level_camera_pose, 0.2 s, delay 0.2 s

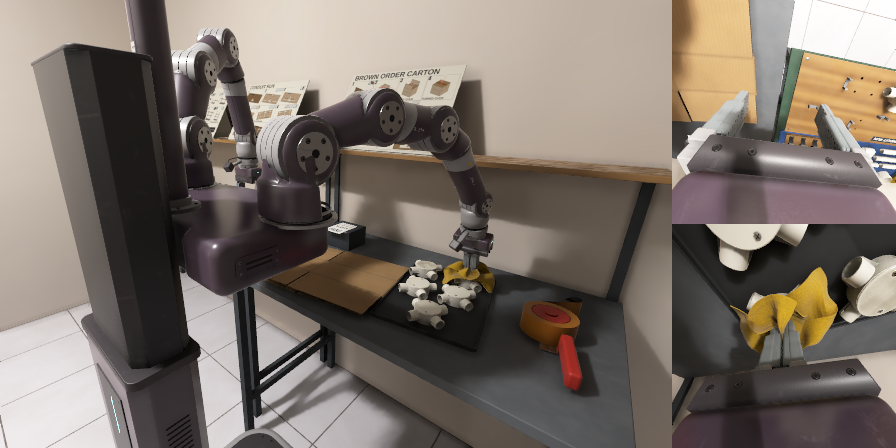R 406 399 846, 17 96 21, -77 0 64, 7. L -297 268 1085, 0 100 0, -77 0 64, 94. Base. Camera 456, 1 30 95, 100 -2 0
R601600461517596521423500564007 L426567521500600500423500564094 B500500500

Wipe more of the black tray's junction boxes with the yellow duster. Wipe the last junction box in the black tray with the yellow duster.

R605600469517596521423500564006
